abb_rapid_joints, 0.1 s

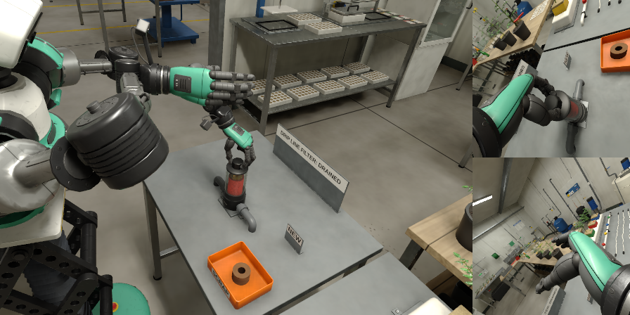R joints 126 33 -104 130 -148 105 2, 474 -55 597, 92 36 -14, 38 -91 15, 96, tips 15 -12 123, 21 106 124, 4 106 125, -13 107 122, -28 104 102. L joints 76 40 -87 83 76 -46 7, 575 105 206, -2 0 -100, -79 62 1, 28, tips 17 -25 124, 25 -67 125, 7 -70 125, -10 -41 57, -21 -41 52. Torso joints 386. Base. Camera 241 -728 910, 29 74 -61, 95 -31 8
T_ROB_R: MoveAbsJ [126.5,32.8,-104.0,130.2,-147.9,104.8,2.5], vmax, fine, tool0;
T_ROB_R: g_MoveTo 96.0;
T_ROB_R: Set_thumb [15.0,-12.0,123.1];
T_ROB_R: Set_index [21.1,105.6,124.2];
T_ROB_R: Set_middle [4.0,106.3,125.3];
T_ROB_R: Set_ring [-12.5,106.7,121.6];
T_ROB_R: Set_little [-28.1,104.4,102.2];
T_ROB_L: MoveAbsJ [76.1,39.6,-86.8,82.7,75.9,-46.2,7.3], vmax, fine, tool0;
T_ROB_L: g_MoveTo 28.2;
T_ROB_L: Set_thumb [17.3,-25.0,123.9];
T_ROB_L: Set_index [24.5,-66.8,124.9];
T_ROB_L: Set_middle [6.7,-69.6,124.7];
T_ROB_L: Set_ring [-9.7,-40.7,57.4];
T_ROB_L: Set_little [-21.4,-40.5,52.1];
Set_torso [385.9];
Set_base [0.0,0.0,0.0];

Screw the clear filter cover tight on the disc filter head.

T_ROB_R: MoveAbsJ [126.4,32.9,-104.2,129.9,-148.1,104.5,2.4], vmax, fine, tool0;
T_ROB_L: MoveAbsJ [73.4,36.4,-81.3,72.5,95.2,-50.3,-29.6], vmax, fine, tool0;
T_ROB_L: g_MoveTo 13.4;
T_ROB_L: Set_thumb [16.3,-54.0,112.9];
T_ROB_L: Set_index [22.5,-54.8,120.9];
T_ROB_L: Set_middle [5.7,-55.6,119.7];
T_ROB_L: Set_ring [-9.5,-40.9,56.8];
T_ROB_L: Set_little [-21.4,-41.5,51.1];
